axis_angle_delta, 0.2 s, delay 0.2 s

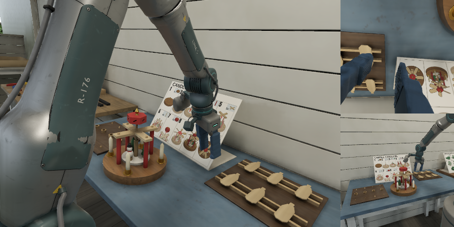R 563 -65 120, 31 -7 -95, 53 84 11, 45. Base. Camera -73 -248 442, 84 44 -31, 48 -87 7

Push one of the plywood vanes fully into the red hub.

position: 1.6 -7.7 -4.2; rotation: -0.15 -0.50 0.85 11.6
base: 0.0 0.0 0.0
